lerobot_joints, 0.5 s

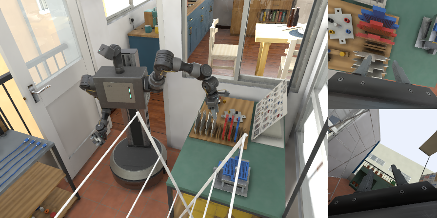R joints -33 -4 0 108 -21 47 116, 344 -173 712, 81 19 56, -31 -67 68, 50. L joints 142 12 96 109 44 30 29, 301 668 975, 6 22 -97, 97 -24 0, 58. Torso joints 552. Base. Camera 1454 572 1862, -79 -16 -59, -15 99 -6
{"right_j1.pos": -33.3, "right_j2.pos": -3.6, "right_j3.pos": 0.1, "right_j4.pos": 108.3, "right_j5.pos": -21.2, "right_j6.pos": 47.2, "right_j7.pos": 115.6, "right_grip.pos": 46, "left_j1.pos": 142.0, "left_j2.pos": 11.5, "left_j3.pos": 95.9, "left_j4.pos": 109.1, "left_j5.pos": 44.2, "left_j6.pos": 30.0, "left_j7.pos": 29.2, "left_grip.pos": 52, "t1.pos": 551.8, "forward.pos": 0.0, "left.pos": 0.0, "turn_left.pos": 0.0}

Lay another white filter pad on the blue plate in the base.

{"right_j1.pos": -33.3, "right_j2.pos": -3.6, "right_j3.pos": 0.1, "right_j4.pos": 108.3, "right_j5.pos": -21.2, "right_j6.pos": 47.1, "right_j7.pos": 115.7, "right_grip.pos": 46, "left_j1.pos": 146.1, "left_j2.pos": 19.7, "left_j3.pos": 94.7, "left_j4.pos": 102.2, "left_j5.pos": 47.6, "left_j6.pos": 43.4, "left_j7.pos": 28.8, "left_grip.pos": 52, "t1.pos": 551.7, "forward.pos": 0.0, "left.pos": 0.0, "turn_left.pos": 0.0}
